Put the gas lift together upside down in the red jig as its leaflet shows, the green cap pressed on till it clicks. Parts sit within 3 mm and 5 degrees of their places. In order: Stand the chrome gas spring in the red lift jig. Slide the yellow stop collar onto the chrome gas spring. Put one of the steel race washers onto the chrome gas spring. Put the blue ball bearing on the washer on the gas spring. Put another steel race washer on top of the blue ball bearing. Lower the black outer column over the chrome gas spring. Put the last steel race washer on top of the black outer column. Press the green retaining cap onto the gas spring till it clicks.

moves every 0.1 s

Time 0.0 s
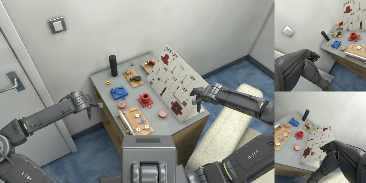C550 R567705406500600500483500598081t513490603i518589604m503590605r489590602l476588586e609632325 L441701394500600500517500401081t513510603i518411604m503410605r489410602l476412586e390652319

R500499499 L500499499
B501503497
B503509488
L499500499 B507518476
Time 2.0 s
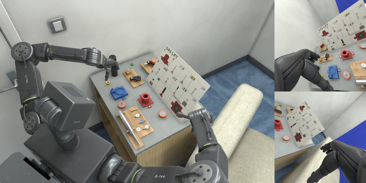C550 R564705377500600500553500585081t513490603i518589604m503590605r489590602l476588586e541632287 L463701452500600500446500416081t513510603i518411604m503410605r489410602l476412586e374652430

B505512485
hold
hold
hold
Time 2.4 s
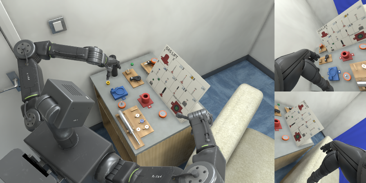C550 R564705375500600500556500583081t513490603i518589604m503590605r489590602l476588586e538632287 L465701453500600500444500417081t513510603i518411604m503410605r489410602l476412586e375652434

hold
hold
hold
hold
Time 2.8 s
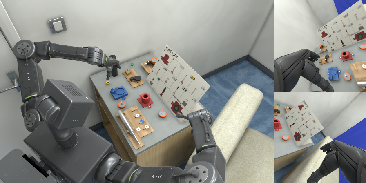C550 R564705375500600500556500583081t513490603i518589604m503590605r489590602l476588586e538632287 L465701453500600500444500417081t513510603i518411604m503410605r489410602l476412586e375652434

hold
hold
Lr500501500
Li501500500m501500500r500517501l501507503
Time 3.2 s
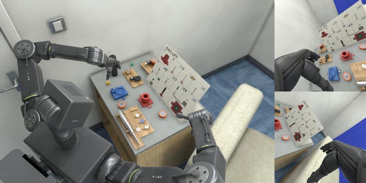C550 R564705375500600500556500583081t513490603i518589604m503590605r489590602l476588586e538632287 L465701453500600500444500417081t513510603i518411604m503410605r489411602l476412586e375652434

Li502500500r501544490l503531505
Lm502500500r502553464l506551488
Lr502537457l505545464
Ll505522461
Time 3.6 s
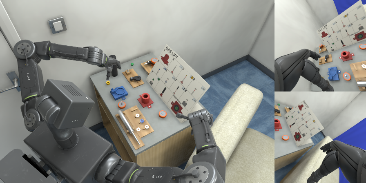C550 R564705375500600500556500583081t513490603i518589604m503590605r489590602l476588586e538632287 L465701453500600500444500417081t513510603i520411604m505410605r491467565l483467565e375652434

Lr501501488l501503477
Lr500500497l500499492
Lt500498501i500505501m500503500r500499496
L501501494500501500500t500492501i500511501m500508500
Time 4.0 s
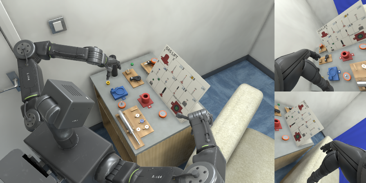C550 R564705375500600500556500583081t513490603i518589604m503590605r489590602l476588586e538632287 L465701453500600500444500417081t513509604i520414605m505412605r492467557l483467551e375652434

L504503487500502500500t500489501i500514501m500512500l500500499
L510507474500505500500t500488500i500512500m500512500
L516511461500507500500t500488500i500511500m500512500
L521517449500510500500t500488500i500504500m500511500
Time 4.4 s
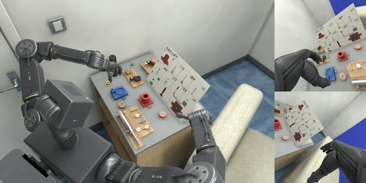C550 R564705375500600500556500583081t513490603i518589604m503590605r489590602l476588586e538632287 L468703446500600500440500420053t513494604i520430606m505427605r492466556l482467550e378651435

L523524444500512500500t500493500i500504500m500505500e531494504
L521535447500513500500t500499500i501500500m500501500e532500507
L518547454500514500500t500491499i500506499m500504499r500500499l500500499e533509510
L513559465499514499500t500499500i500502500m500502500l500501500e530521513
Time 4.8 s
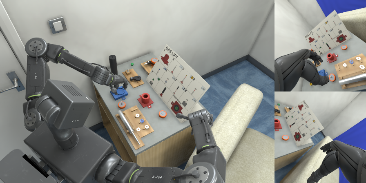C550 R564705375500600500556500583081t513490603i518589604m503590605r489590602l476588586e538632287 L475714430499600501430500428041t513486604i520434605m505433605r492466555l482467550e387650436

L509568473499514499500t500491499i499505499m500505499l500500499e528530515
L507573479499514499500t500502500i500499500m500500501l500500501
L505576481500514499500
L505577483500513500500e525549514
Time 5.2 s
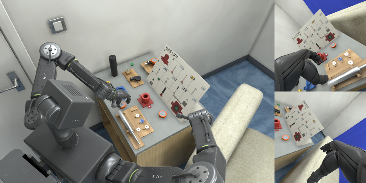C550 R564705375500600500556500583081t513490603i518589604m503590605r489590602l476588586e538632287 L478736424500600500421500439040t513486604i520434605m505434606r492466555l482467550e396660441

L504575484500512500500e523551511
L504568487500510499500e521548507
L502558489500508499500e515542505
L501543493500506499500e510530503
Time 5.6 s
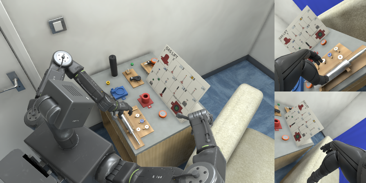C550 R564705375500600500556500583081t513490603i518589604m503590605r489590602l476588586e538632287 L479756420500600500415500448041t513487604i520434605m505433606r492466555l482467550e403675444

L500529496
L499516498
hold
hold
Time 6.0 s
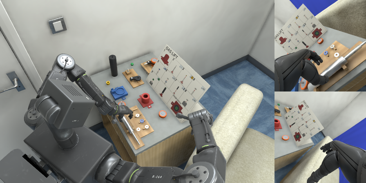C550 R564705375500600500556500583081t513490603i518589604m503590605r489590602l476588586e538632287 L480762419500600500413500450041t513487604i520434605m505433606r492466555l482467550e405680444

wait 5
L498499500
hold
hold
hold
L499504500
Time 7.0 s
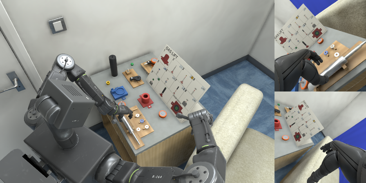C550 R564705375500600500556500583081t513490603i518589604m503590605r489590602l476588586e538632287 L479762419500600500413500450041t513487604i520434605m505433606r492466555l482467550e404680444

L500509500
L500517500
L500523500
L500524500
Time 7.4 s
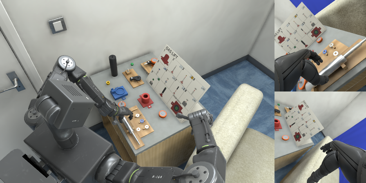C550 R564705375500600500556500583081t513490603i518589604m503590605r489590602l476588586e538632287 L480766420500600500413500450041t513487604i520434605m505433606r492466555l482467550e405683444

L499523500
L499516500
L499510500500500500500
hold
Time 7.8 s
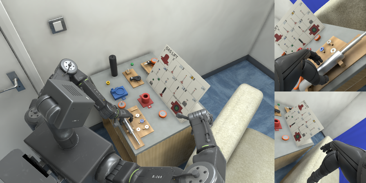C550 R564705375500600500556500583081t513490603i518589604m503590605r489590602l476588586e538632287 L480772420500600500413500450041t513487604i520434605m505433606r492466555l482467550e406688444

hold
hold
Lt500497500i500502500m500504499
Lt500495500i500505500m500506499
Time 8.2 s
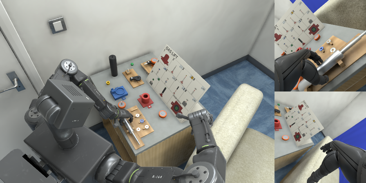C550 R564705375500600500556500583081t513490603i518589604m503590605r489590602l476588586e538632287 L480773420500600500413500450039t513486604i520435605m505435605r492466555l482467550e406688444

hold
Lt500496500i500504500m500505500
Lt500497500i500504500m500504500
Lt500497500i500504500m500504500
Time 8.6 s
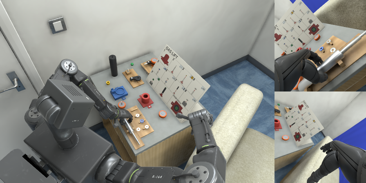C550 R564705375500600500556500583081t513490603i518589604m503590605r489590602l476588586e538632287 L480773420500600500413500450028t513481604i520440605m505441605r492466555l482467550e406688444

Lt500497500i500504500m500499500
Lt500497500i500504500m500499500
Lt500497500i500499500
Lt500501500i500501500
Lt500490498i499506499m500506499l500500499
Lt502479493i499513497m499511496r500500498l500500498
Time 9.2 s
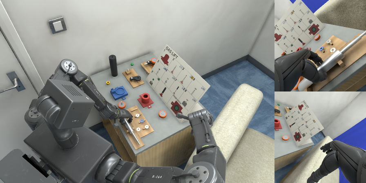C550 R564705375500600500556500583081t513490603i518589604m503590605r489590602l476588586e538632287 L480773420500600500413500450025t513479604i520441606m505441605r492466555l482467550e406688444

Lt503471488i498516495m499515494l501500498
Li498516495r500500497l501500498
Lt503472489i498517495m500514495l501500498
Lr500500498
Lr500500498l500500498
hold
Lt503472488r500500498l500500498
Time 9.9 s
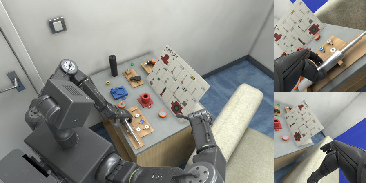C550 R564705375500600500556500583081t513490603i518589604m503590605r489590602l476588586e538632287 L480773420500600500413500450022t513477604i520443606m506443605r492467550l482467545e406688444

L499499499
L499496499
L499491499r500499498l500499498
L499482500
L500472501499499499500
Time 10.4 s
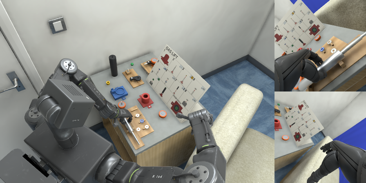C550 R564705375500600500556500583081t513490603i518589604m503590605r489590602l476588586e538632287 L480771420500600500413500450022t513477604i520443606m506442605r492466548l482466543e405687444

L502464505496499496500
L504458509493498493500r499499499l500499500
L507458516490496489500
L510459521487495486500
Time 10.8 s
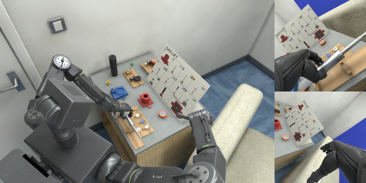C550 R564705375500600500556500583081t513490603i518589604m503590605r489590602l476588586e538632287 L481759423507599493415502448022t513477604i520443606m506442605r491465547l482465543e399682445

L511461526484494484500
L512463528482493482500
L513463529481493481500e471495497
L513464529481492480500e475496497
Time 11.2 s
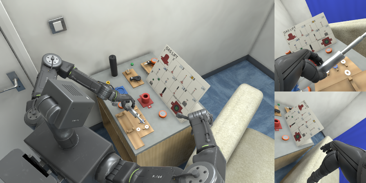C550 R564705375500600500556500583081t513490603i518589604m503590605r489590602l476588586e538632287 L486748430526594476420507441022t512477604i520443606m506442605r491465547l482465543e389679444

L513464529482492480500
L513465529482492480500
L513468529482493481500
L513471529482493481500t506472488m499515494r500499500
